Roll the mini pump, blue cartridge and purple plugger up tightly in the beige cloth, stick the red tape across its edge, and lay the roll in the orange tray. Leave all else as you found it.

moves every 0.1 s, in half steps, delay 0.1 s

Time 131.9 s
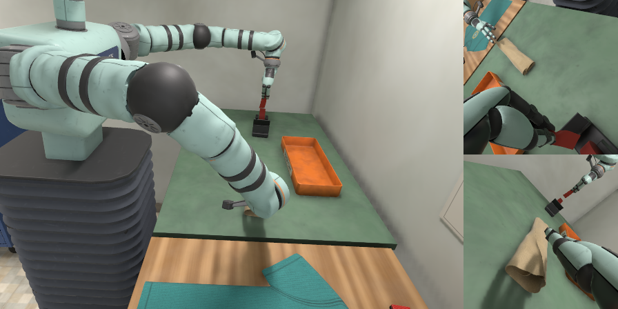C529 R527624398504598520518479596025t547587562i523621581m503629585e480532343 L541589535504594534509466593000t512466605i518457606m503459605e472538547

L482500429513532491500
L476502409518542488500
L474504398519546488500
L474504396518548488500
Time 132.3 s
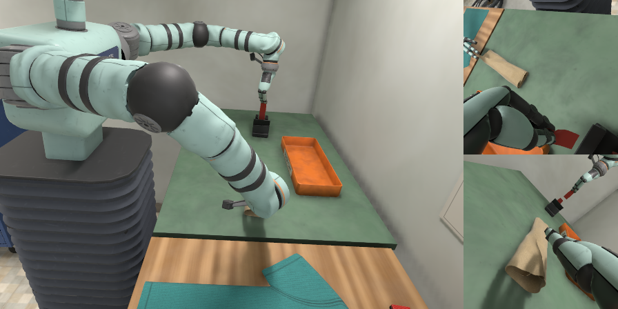C529 R527624398504598520518479596025t547587562i523621581m503629585e480532343 L538590521519590540528456585000t512466605i518457606m503459605e471536547

L474504398518548488500
L474506398518548488500
L474506398518548488500
L473506400518546488500
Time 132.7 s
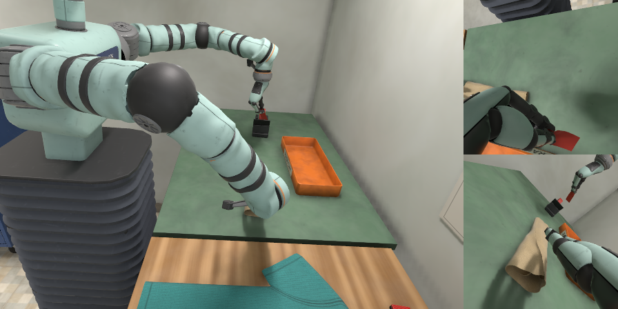C529 R527624398503598520518479596025t547587562i523621581m503629585e480532343 L533591498543580542551441562000t512466605i518458606m503459605e476537541

L473512402516546488500e533504443
L475522404514544487500
L477532407510540487500
L476540411503536488500
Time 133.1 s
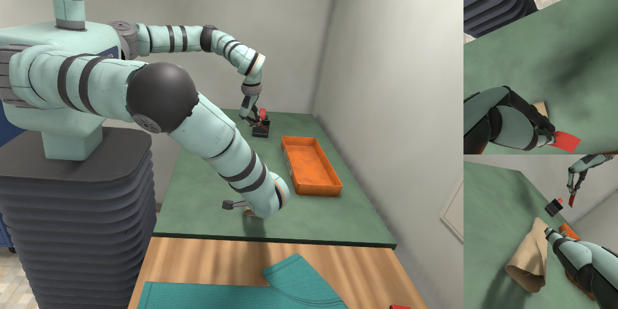C529 R527623398504598520518479596025t547587562i523621581m503629585e480532343 L529595475563570533562429533000t512466605i518458606m503459605e483538529

L478542413501536488500
L478544415501536488500
L477544417501534488500
L479542421501532488500
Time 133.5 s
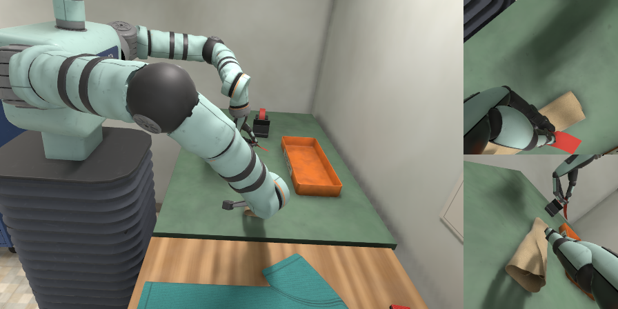C529 R527624398504598520518479596025t547587562i523621581m503629585e480532343 L525604455576563515562422514000t512466605i518458606m503459605e487546517

L483532438501526492500
L489522458501518494500
L494510481500510496500
hold
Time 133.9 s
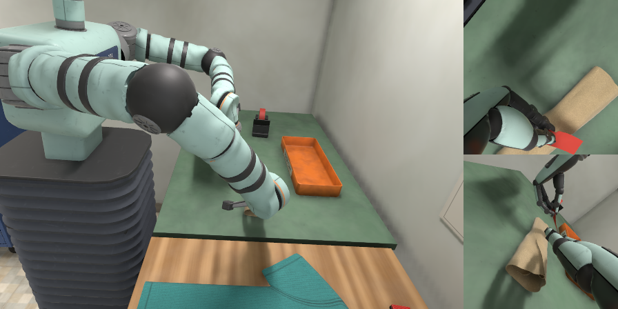C529 R527624397504598520518479596025t547587562i523621581m503629585e480532343 L522612440582558500558418500000t512466605i518458606m503459605e488553506

hold
L498496504498500500500
hold
R498498504 L498500502
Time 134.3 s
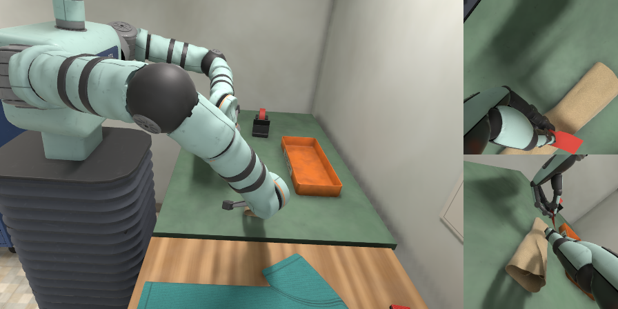C529 R527624397504598520518479596025t547587562i523621581m503629585e480532343 L521613439582557499557418500000t512466605i518458606m503459605e488554506

R496498514 L496510500500506500500
R495500528 L494522497500512500500
R496500538 L492530499500514500500
R495500542 L490530499500516500500
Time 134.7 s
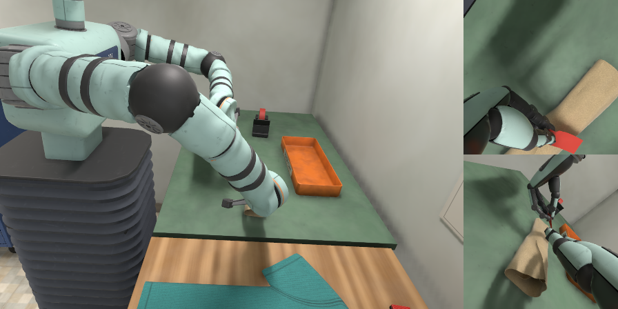C529 R526624400503598520518479596025t547587562i523621581m503629585e480532345 L521616438582557495557418497000t512466605i518458606m503459605e488556507

R494502538 L490526499
R495500530 L492520499
R496498518 L492516499
L494514501
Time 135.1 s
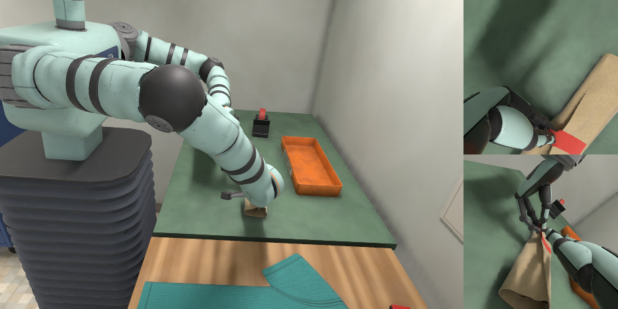C529 R526625408503598520518479596025t547587562i523621581m503629585e482533348 L520622438581558489557418493000t512466605i518458606m503459605e486561507

hold
L498500502
hold
hold
hold
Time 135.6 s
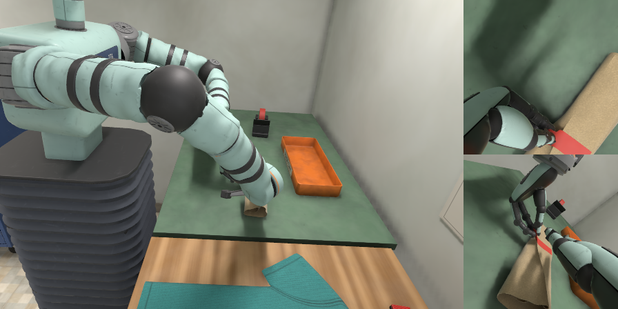C529 R526625409504598520518479596025t547587562i523621581m503629585e482533348 L519624438581557489557418493000t512466605i518458606m503459605e486562507

hold
R498496502
L498496502
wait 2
R498504520
R498510538
R497516542
R498522536
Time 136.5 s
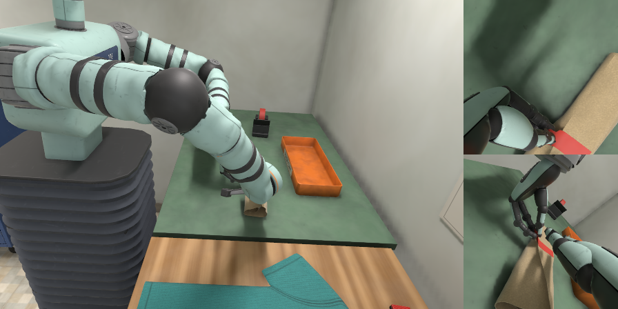C529 R526626413503598520518479596025t547587562i523621581m503629585e484535351 L519624438581557490557418493000t512466605i518458606m503459605e486562507

R497528524
R499530510
R498530502
R498526500
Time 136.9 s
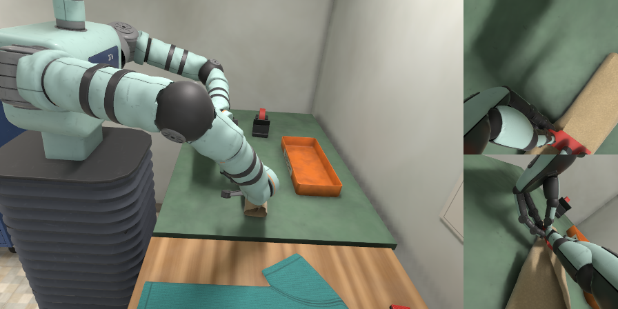C529 R526633418503598520518479596025t547587562i523621581m503629585e485541355 L519624438581557489557418493000t512466605i518458606m503459605e486562507

R498514500
Rm499497503
R498502500i499498502m499496505
R498502500m499496506
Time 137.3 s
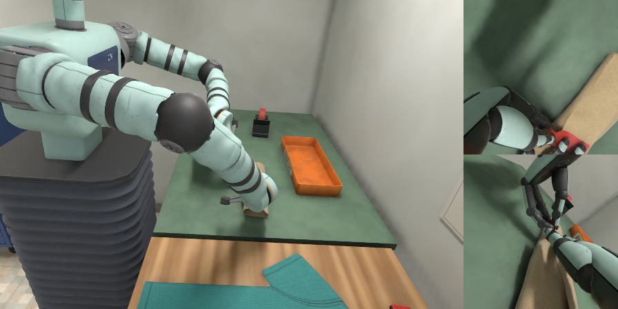C529 R526636418504598522518478596027t547587562i523622580m505632582e485545355 L519624438581557490557418493000t512466605i518458606m503459606e486562507

Rm498495507
Ri499498502m498494507
Ri499498503m497493508
Ri499498503
